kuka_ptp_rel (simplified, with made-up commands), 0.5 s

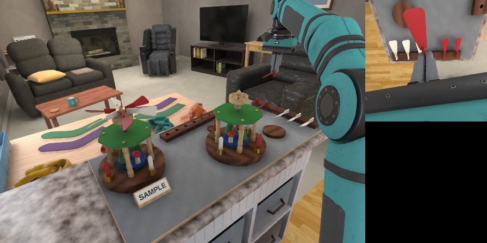R joints 52 16 63 1 100 37, 520 -586 1114, 0 1 -100, 100 2 1, 3. Camera 177 256 1350, 64 -60 -48, -70 -71 -5

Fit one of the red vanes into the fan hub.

PTP_REL {A1 -5.63, A2 -8.25, A3 7.51, A4 0.51, A5 1.72, A6 -5.45}
GRIP(0.4)
